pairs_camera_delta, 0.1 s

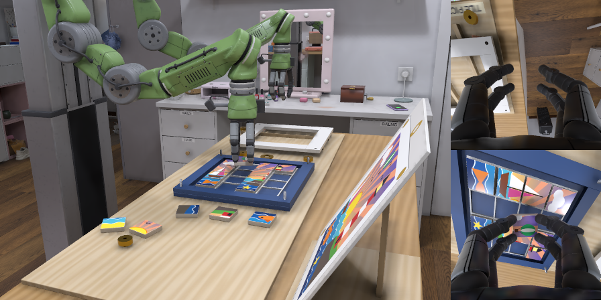R 44 10 1088, 3 96 27, 9 -28 96, 28, tips 18 -21 146, 18 22 146, -18 22 146, -18 -24 147. L 203 -201 1606, 3 96 29, 45 -27 85, 39, tips 18 27 147, 18 -28 146, -18 -28 146, -18 28 147. Base. Camera 400, -3 -96 -29

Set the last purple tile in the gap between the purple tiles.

R: position x=+12 y=-1 z=+43 rotation rx=+1.0 ry=+11.9 rz=+3.7 grip=-15 thumb thumb_x=+0 thumb_y=+12 thumb_z=-4 index index_x=+0 index_y=-19 index_z=-7 middle middle_x=+0 middle_y=-19 middle_z=-7 ring ring_x=+0 ring_y=+21 ring_z=-8 | L: position x=+0 y=+0 z=+0 rotation rx=-0.1 ry=+0.0 rz=+0.0 thumb thumb_x=+0 thumb_y=+1 thumb_z=+0 index index_x=+0 index_y=+0 index_z=+0 middle middle_x=+0 middle_y=+0 middle_z=+0 ring ring_x=+0 ring_y=+0 ring_z=+0 | base forward=+0 left=+0 turn_left=+0.0
